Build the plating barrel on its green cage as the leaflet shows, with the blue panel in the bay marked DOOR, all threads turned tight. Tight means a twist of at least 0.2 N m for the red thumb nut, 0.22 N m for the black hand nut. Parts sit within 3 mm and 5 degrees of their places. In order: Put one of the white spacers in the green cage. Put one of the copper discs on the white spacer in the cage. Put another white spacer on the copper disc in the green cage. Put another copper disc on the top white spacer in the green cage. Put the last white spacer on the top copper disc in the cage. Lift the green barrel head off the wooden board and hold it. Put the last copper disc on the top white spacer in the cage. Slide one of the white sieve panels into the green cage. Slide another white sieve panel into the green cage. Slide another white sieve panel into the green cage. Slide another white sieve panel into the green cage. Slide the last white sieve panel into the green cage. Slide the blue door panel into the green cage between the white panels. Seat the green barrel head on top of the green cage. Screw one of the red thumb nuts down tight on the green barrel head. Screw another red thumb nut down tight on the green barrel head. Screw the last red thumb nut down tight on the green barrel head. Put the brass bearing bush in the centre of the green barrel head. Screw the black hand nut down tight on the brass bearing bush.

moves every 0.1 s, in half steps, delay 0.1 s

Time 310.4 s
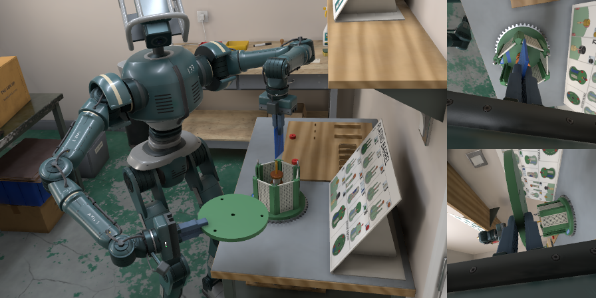C530 R475676467593501537499600500012e374651498 L530662555501600499585499447003e561620624

L439484469498464501500e481476451
L450490475500466500500
L459498480500468500500
L462516482500478500500
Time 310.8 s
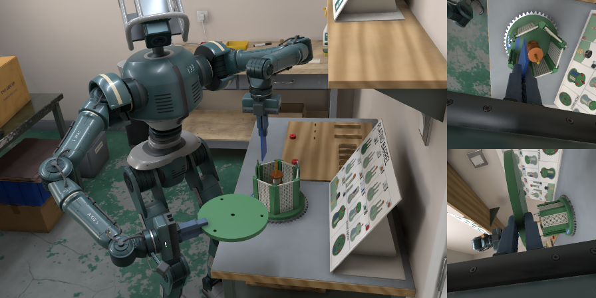C530 R475676467593501537499600500012e374650498 L518659549501600499596499471003e557616613

L464526481500490500500
L476520489
L492506497498500501500
hold
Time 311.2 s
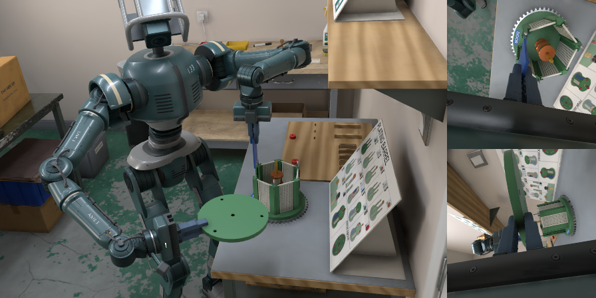C530 R475676467593501537499600500012e374650498 L511663546501600499598499478003e554616607

hold
L500520500
L501540497
L502538499
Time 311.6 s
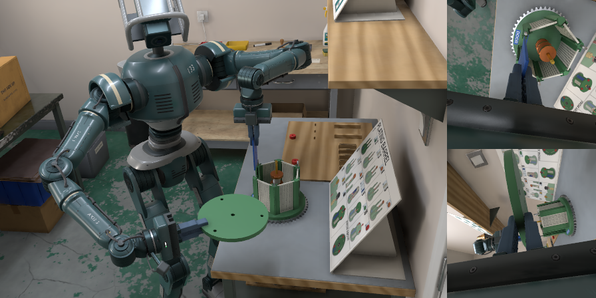C530 R475676467593501537499600500012e374650498 L511666545500600499598499478003e555617607

L500526500
L498520501
L500516500
L500510500
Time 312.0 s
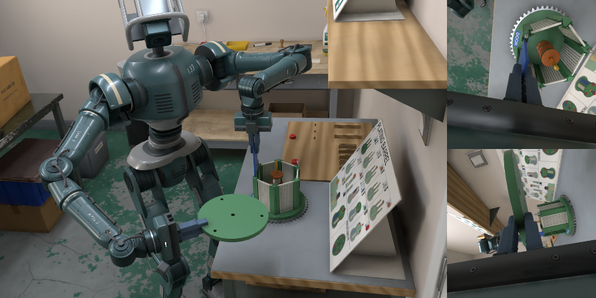C530 R475676467593501537499600500012e374650498 L511672545500600499598499478003e555621607

hold
hold
hold
L500528500
L500558500
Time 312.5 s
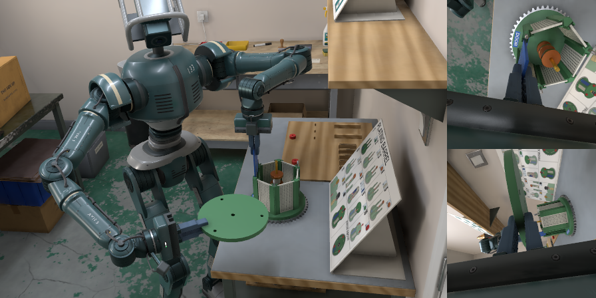C530 R475676467593501537499600500012e374650498 L512673545500600499598499478003e555621607

L500574500
L500578500
L500570500500498500500
L500558500
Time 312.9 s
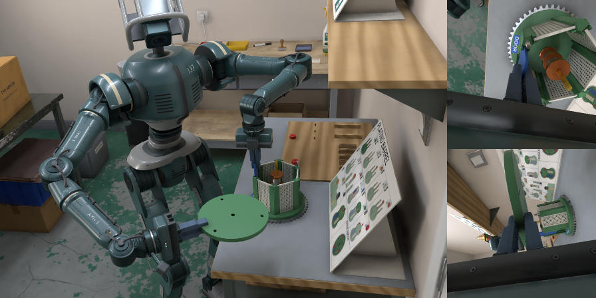C530 R475676467593501537499600500012e374650498 L512688545500600499598500478003e556629606

L500542500500500500500
L500526500
hold
L501502502
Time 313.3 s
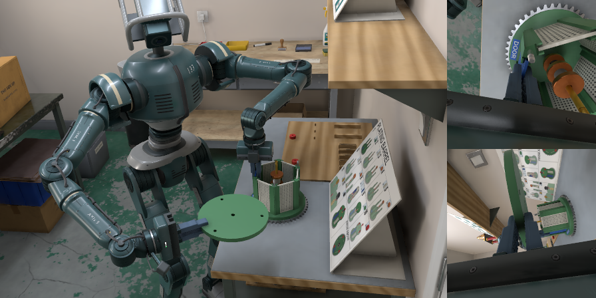C530 R475676467593501537499600500012e374650498 L512698545500600499598500479003e555634606

hold
hold
L500502500500500500513
hold
hold
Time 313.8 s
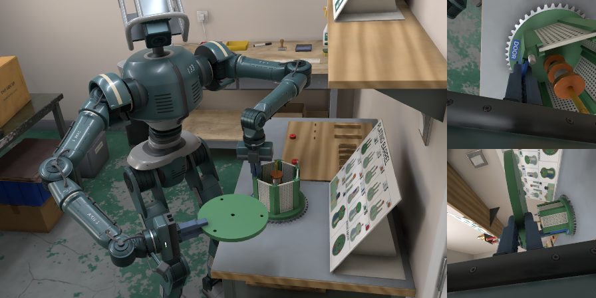C530 R475676467593501537499600500012e374650498 L512698545500600499598500479008e555634606

L501500502
Re502502499 L501482502e501484502
L503452501e503470503
L508432509500494500531e506462515
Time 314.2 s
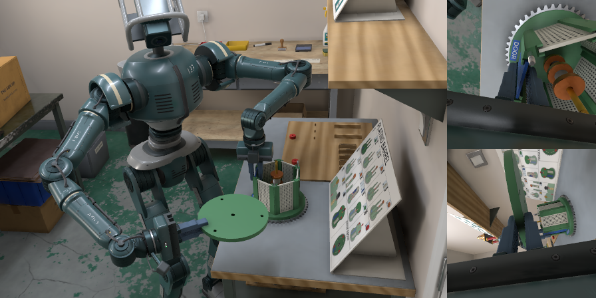C530 R475676467593501537499600500012e375650498 L512695545500600499598500479016e556631606

L522430526500482500500
L537434541500472500500
L545438548501468502500
L549454553501466502500
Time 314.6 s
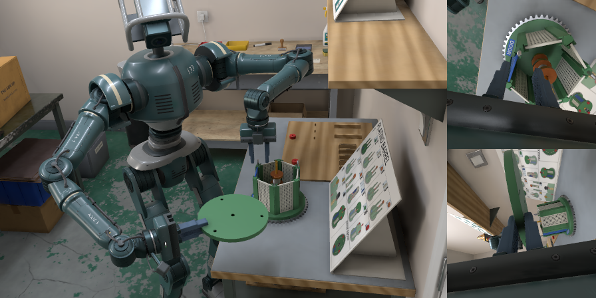C530 R475676467593501537499600500012e374651498 L518680552500600498600500494045e560624617

L552474556502464499500
L549500553502464499500
L542520547500466500500
L541540546500466500500
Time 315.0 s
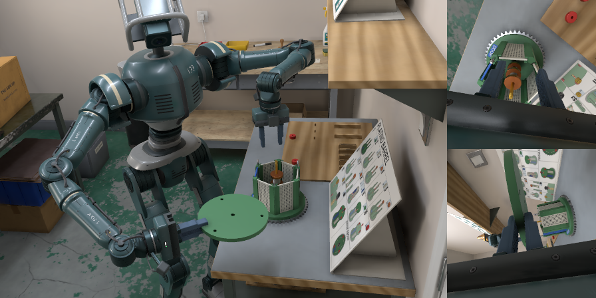C530 R475676467593501537499600500012e374651498 L527676562500600499598500518047e562623629

L545556548502464499500
L545566550502464499500
L545568550500466500500
R511498515499496498500 L547570549500464500500
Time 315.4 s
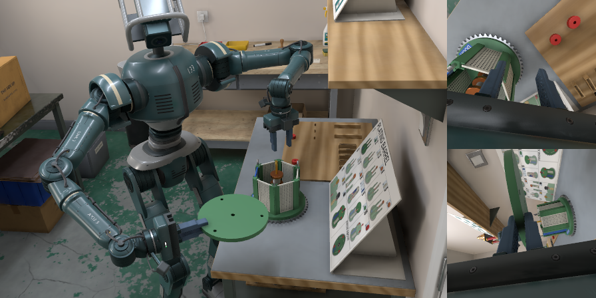C530 R475676467593501537499600500012e374651498 L537687573500600499590500544047e563629643

R528496540499492498500 L545568550500464500500e492516558
R545496564501486497500 L542562547500468500500e491508550
R553496579502482499500 L537554541500474500500e491510541
R558496586502482499500 L524536527500482500500
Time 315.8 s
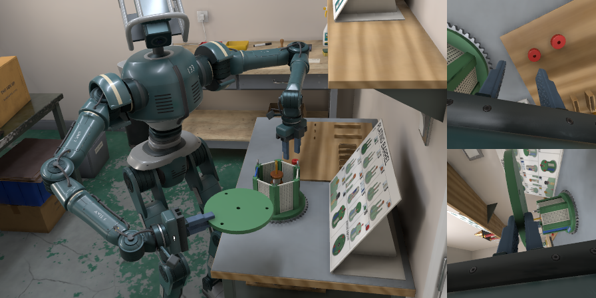C530 R482675477590501544499600499012e378651497 L548704585500600499574501568047e561634658

R557496587501482497500 L511516511
R557498587501482497500 L501502502
R558498584501482497500
R558496586501480497500e553508497
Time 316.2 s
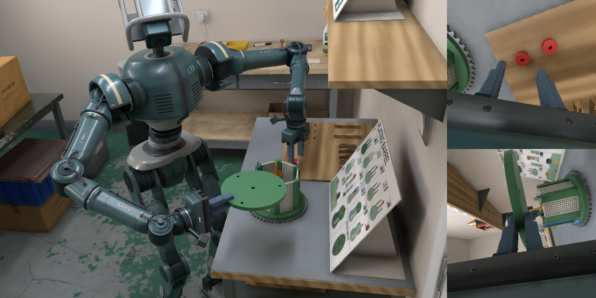C530 R494675494584501554499600499012e383653496 L550707587500600499570501572047e561634660

R557496587502482499500e555504496
R557494589502482499500e558506499
R556496585501482497500e562510504
R553496579501482497500e561506506
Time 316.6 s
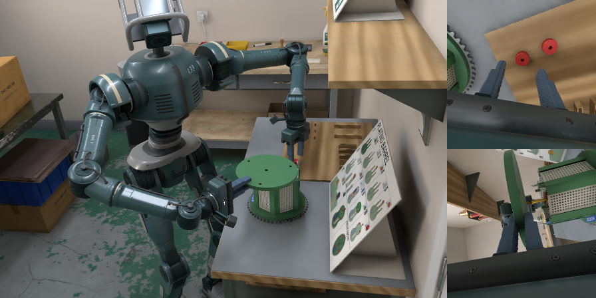C530 R506675513575501566499600499012e395654496 L550707587500600499570500572047e561634660

R543498564502486499500
R529496542502490499500
R512496519
R502498504
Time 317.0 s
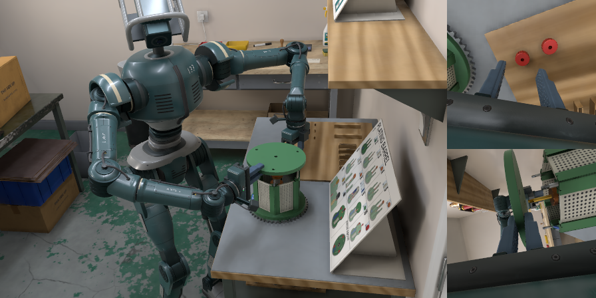C530 R516674528567501574499600499012e408655497 L550707587500600499570501572047e561634660

hold
hold
hold
R498508501503502497500
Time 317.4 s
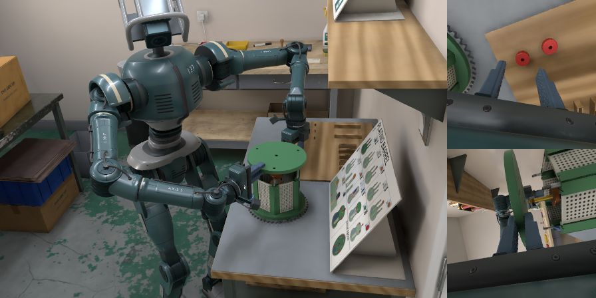C530 R516674528567501574499600499012e407655497 L550707587500600499570501572047e561634660

R497518503
R497522503
R499518503
R500518500
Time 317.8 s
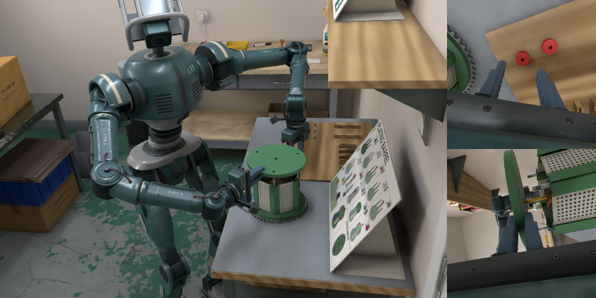C530 R516678529568500574500600500012e407657498 L550707587500600499570501572047e561634660

R500516500
hold
hold
R500498500
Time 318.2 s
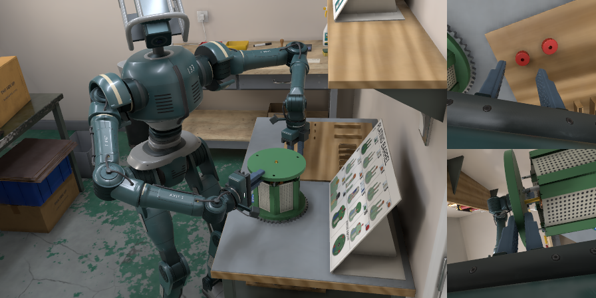C530 R516681529568500574500600500012e408659499 L550707587500600499570501572047e561634660

hold
R500500500
R500506500
R498512501
R499514503
R501512502
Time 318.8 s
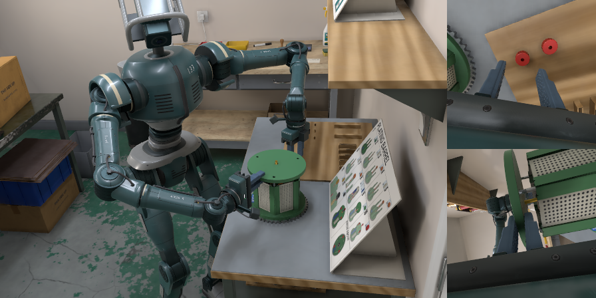C530 R516683529568500574500600500012e408660499 L550707587500600499570501572047e561634660

R500508500
hold
hold
hold
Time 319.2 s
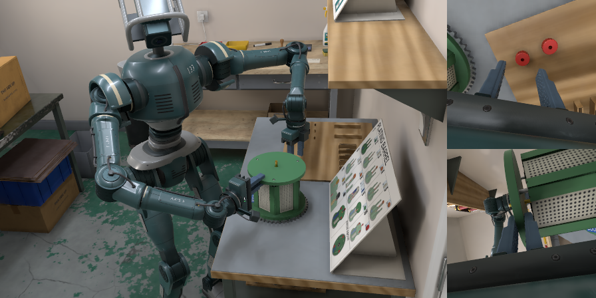C530 R516685529568500574500600500012e408661499 L550707587500600499570501572047e561634660

R500512500
R500522500
R501516502
hold
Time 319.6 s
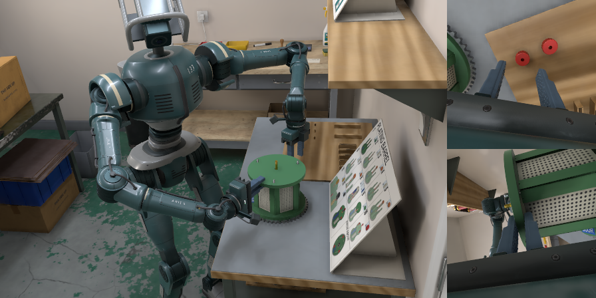C530 R516688529568499574501600500012e409663500 L550707587500600499570501572047e561634660

hold
hold
R500502500500500500518 L504500529500496500500
L506500556500490500500
L507500562500490500500
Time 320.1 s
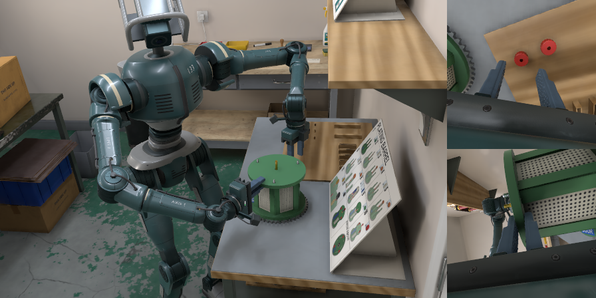C530 R516688529568499574501600501019e409663501 L551707591500600499568500573047e559634666

L506500554500492500500
L503500533
hold
hold
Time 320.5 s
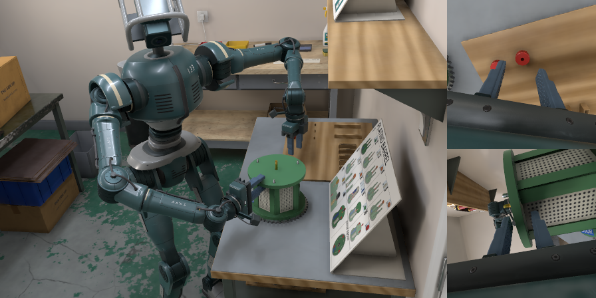C530 R516688529568499574501600501030e409663501 L552707601500600499565501576047e555633674

L500502500
hold
hold
R482500484 L500520500
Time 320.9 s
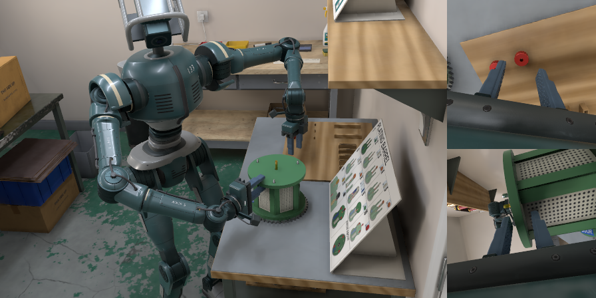C530 R516688529568499574501600501030e409663501 L552707601500600499565501576047e555633674

R465500465500502500500 L500540500
R460498452500504500500 L502544499
R461492449500506500500 L502540499
R458488437500512500500 L500536500
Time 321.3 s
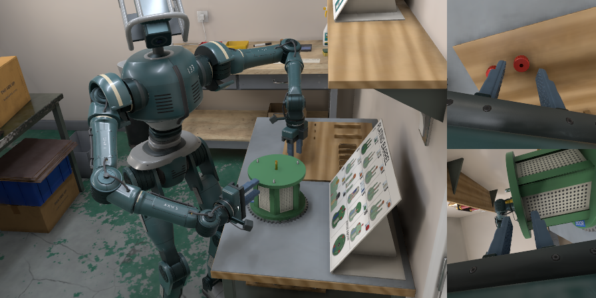C530 R510688522569499572501600500030e404662499 L552714601500600499565501576047e556635672

R453484425500516500500e446480490 L500532500499498498460
R448482420500518500500e446476490 L500518500499498498460
R448480420500518500500 L500506500500500500460
R449482422501518502500 L500500500500500500465
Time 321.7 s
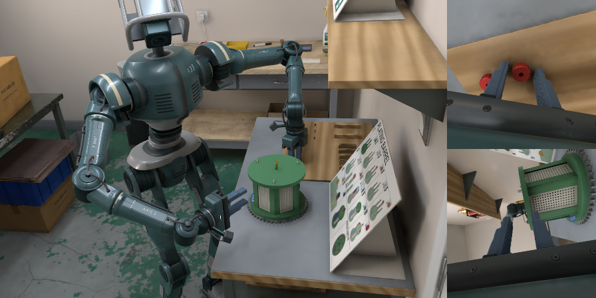C530 R500685506577499564501600500030e392658497 L552721601501600499564500577035e557636670

R449480417501520502500 L500498500500500500500
R449480415500520500500
R448482420500518500500
R448482418500520500500
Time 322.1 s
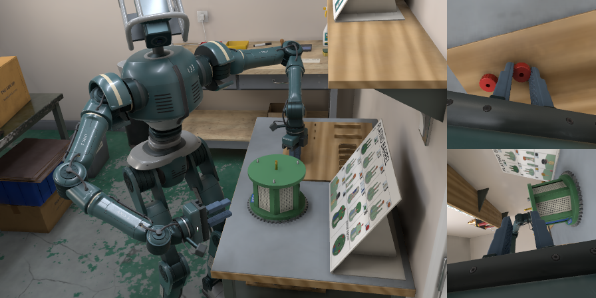C530 R488680488585500552500600500030e382655497 L552721601501600499564500577025e557636670

R451482421500518500500
R458484431500516500500
R466486445500514500500e486482497
R481492471e493488499
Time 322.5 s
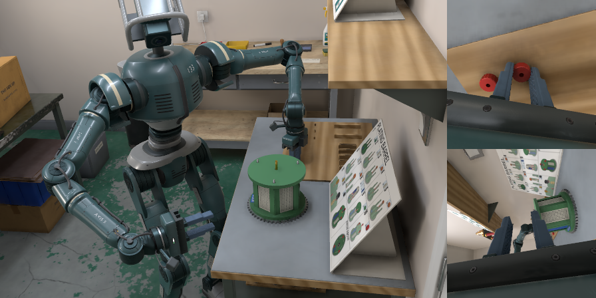C530 R477676471592500540500600500030e375652498 L552720601501600499564500577025e557636670

hold
hold
hold
R500502500 L498472496
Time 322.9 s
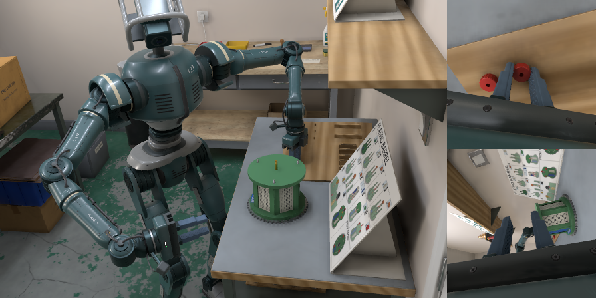C530 R475675467593500537500600500030e374651498 L552720601501600499564500577025e557636670

L496444491
L491432478500490500500
L487432464501482502500
L484428452503478501500
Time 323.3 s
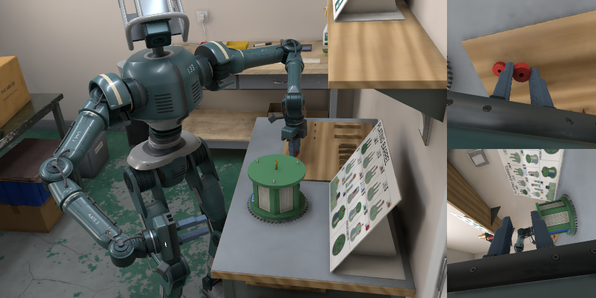C530 R475675467593500537500600500030e374651498 L551709597501600499560501580025e557635671

L481424445502474499500e520482450
L478422444500474500500e520478444
R500500500 L478424442500474500500e515474444
L479430440500474500500
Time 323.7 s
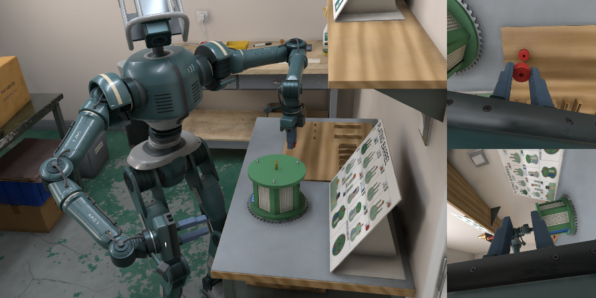C530 R475675467593500537500600500030e375651498 L546691585501600499544500590025e561631661

L476436434500474500500
L474446429500472500500
L473460427500470500500
L474474424498468501500
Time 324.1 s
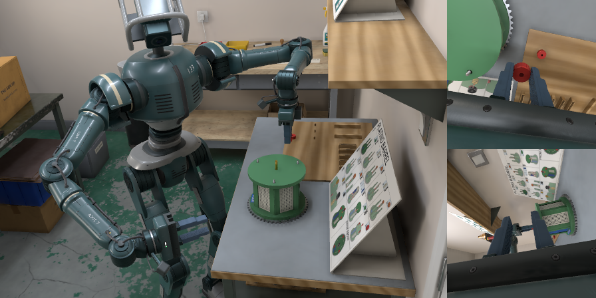C530 R475675467593500537500600500030e374651498 L541678570501600500523500597025e563626644

L473486422498466501500
L470494419500466500500
L468498414500466500500
L469500413498468501500
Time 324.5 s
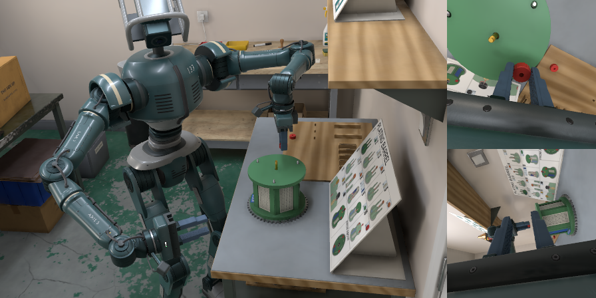C530 R475675467593500537500600500030e374651498 L534675553500600500498500600025e562623625

L469500413497466499500
L470500415499466498500e465492417
L468500416500468500500e459492420
L473500427498472501500e461492434
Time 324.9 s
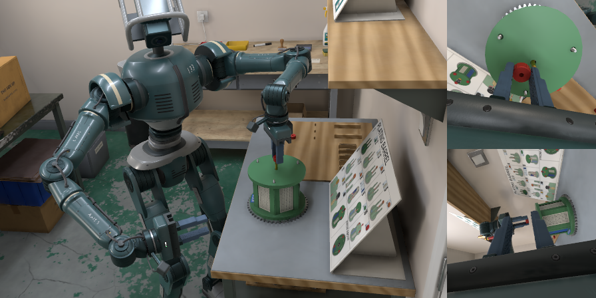C530 R475675467593500537500600500030e375651498 L527675534500600500472500596025e555622606

L480500443497478499500e468498451
L491498469497488499500
hold
L500500500
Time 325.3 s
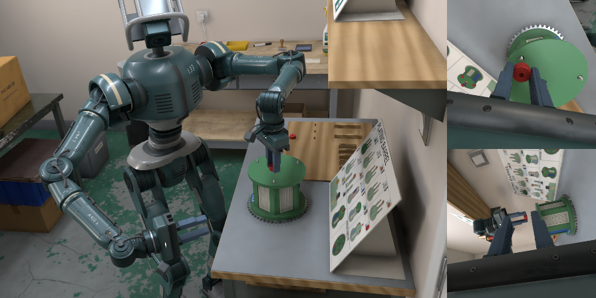C530 R475675467593500537500600500030e374651498 L524675523500600499459501591025e548621595

L500500500500500500500
L500504500
L501526502
L503546501
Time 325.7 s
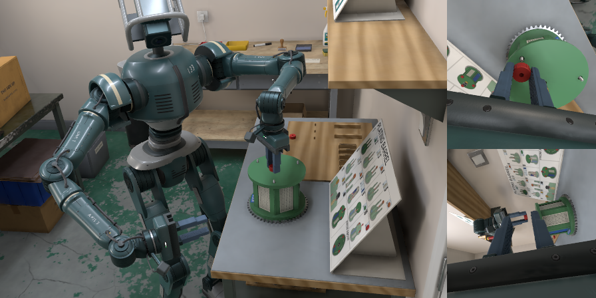C530 R475675467593500537500600500030e374651498 L524676523500600499459501591025e548622595

L503544501
L501532502
L500522500
L500518500
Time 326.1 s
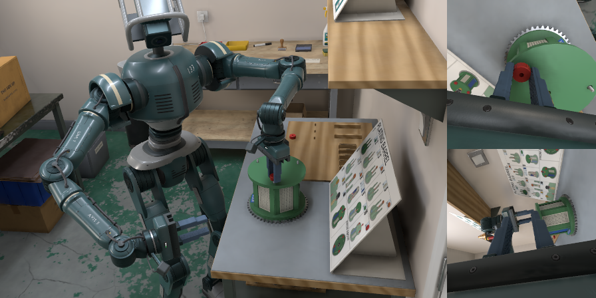C530 R475675467593500537500600500030e375651498 L524684524500600499459501591025e549626595

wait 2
L503502501
hold
L503502501500508500500
L503502501500544500500
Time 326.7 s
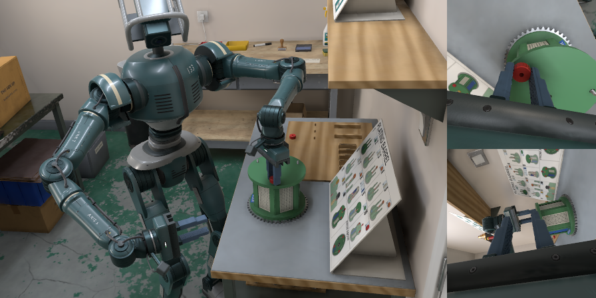C530 R475675467593500537500600500030e374651498 L524686523500600499460501592025e549627595

L503502501500584500500
L503502501500602500500
L503502501500608500500
L503502501500608500500
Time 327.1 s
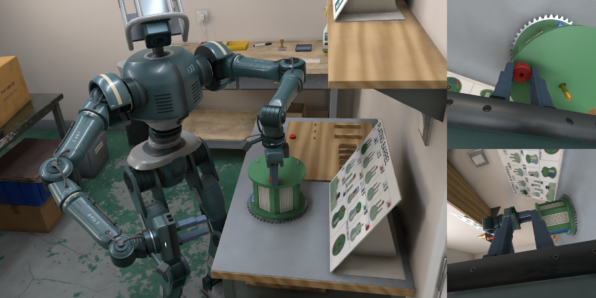C530 R475675467593500537500600500030e375651498 L524686523500600499511501599025e549628595

L503502501499606498500
L503502501499606498500
L503502501500608500500
L503502501500608500500
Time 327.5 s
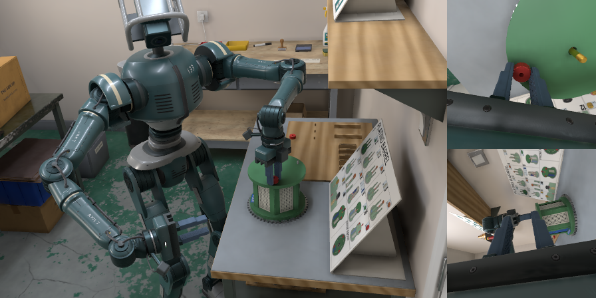C530 R475675467593500537500600500030e375651498 L524686523500600499580501560025e549629595

L503502501500606500500
L503502501500606500500
L503502501500608500500
L503502501500606500500
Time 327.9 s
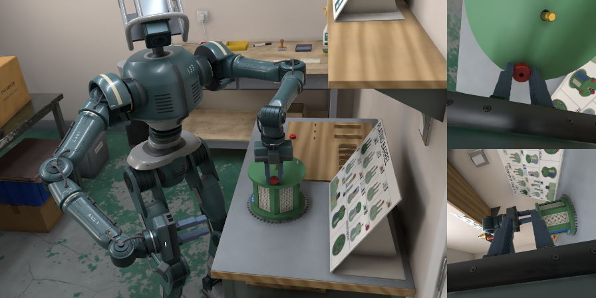C530 R475675467593500537500600500030e374651498 L524686523500600499599500483025e549629595

L503502501500608500500e500498500
L503502501500608500500
L503502501500606500500
L503502501500606500500
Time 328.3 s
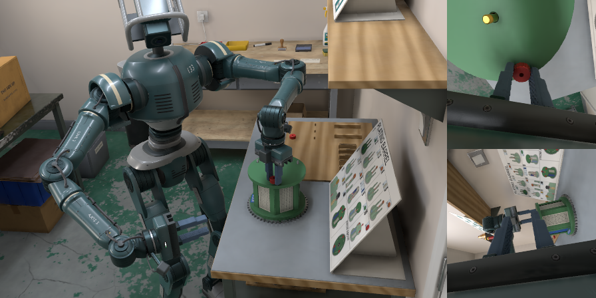C530 R475675467593500537500600500030e375651498 L524686523500600499555500417025e549629595

L503502501499608498500
L503502501499606498500
L503502501500606500500
L503502501500606500500
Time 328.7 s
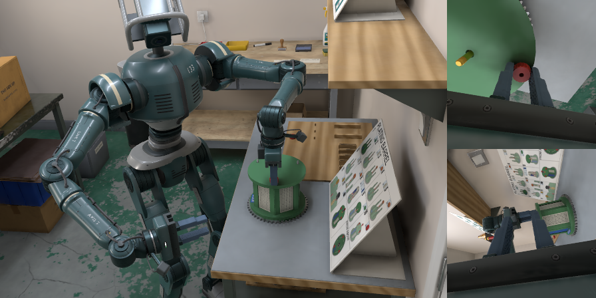C530 R475675467593500537500600500030e375651498 L524686523500600499478499402025e549630595

L503502501500608500500
L503502501500606500500
L503502501500606500500
L503502501500608500500
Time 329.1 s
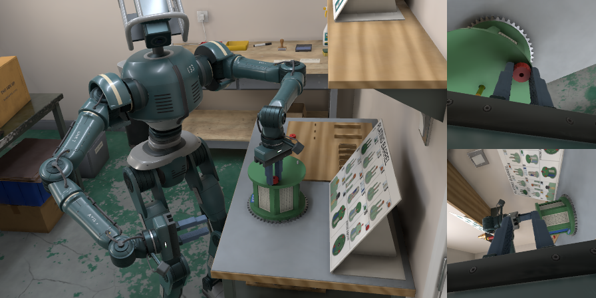C530 R475675467593500537500600500030e375651498 L524686523500600499414499448025e549630595

L503502501500600500510
L503502501500560500500
L503502501500522500500
hold
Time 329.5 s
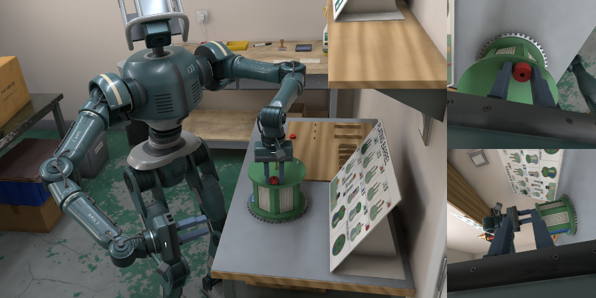C530 R475675467593500537500600500030e375651498 L524687524500600500401500513034e549631595

L497498499500492500500
L499498498500454500500e500494500
L500498500500414500500
L500500500500396500500
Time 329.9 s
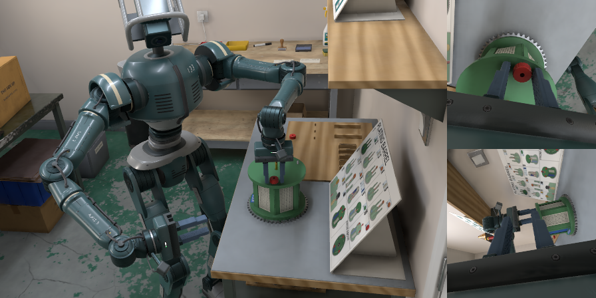C530 R475675467593500537500600500030e375651498 L524686523500600500400500499035e549630595

L500502500500390500500
L500500500500392500500
L500500500500392500500
Re499500498 L500500500500394500500e500492500
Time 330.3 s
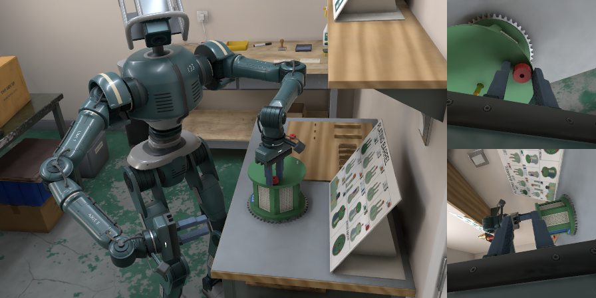C530 R475675467593500537500600500030e375650498 L524686523500600499432499427035e549630595

L500500500500392500500
L500500500500392500500
L500498500500392500500
L500500500500394500500
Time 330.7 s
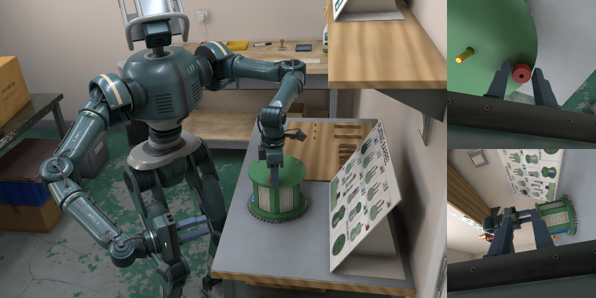C530 R475675467593500537500600500030e375650497 L524686523500600499517499401035e549629595

L500500500500392500500
L500500500500392500500
L500500500500392500500
L500500500500392500500
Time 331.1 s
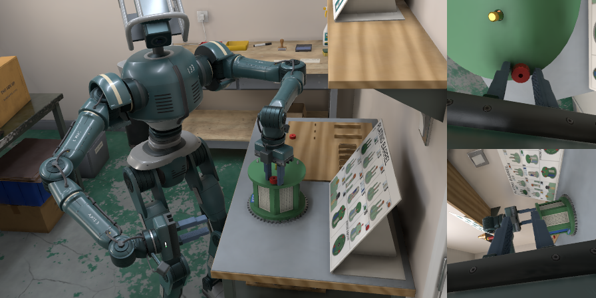C530 R475675467593500537500600500030e375650497 L524686523500600499584500446035e549629595

L500500500500394500500
L500500500500392500500
L500500500500394500500e500494500
L500500500500394500500
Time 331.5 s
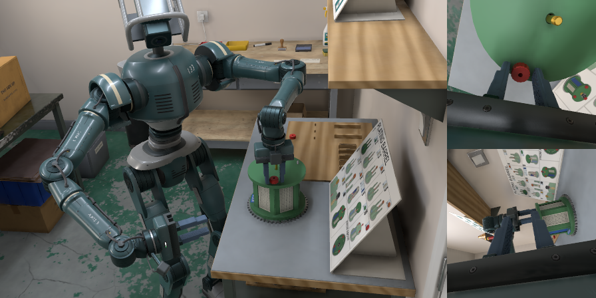C530 R475675467593500537500600500030e375650497 L524686523500600499599500514035e549629595

L500500500500394500500
L500502500500392500500
L500500500500392500500
L500500500500394500500
